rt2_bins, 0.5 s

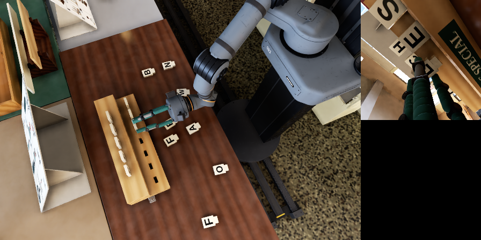R 646 -41 101, 100 1 -1, -1 0 -100, 42. Base. Camera 634 344 1013, -15 -34 -93, -92 39 1

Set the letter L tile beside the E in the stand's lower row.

0 128 123 115 127 126 126 183 128 128 128
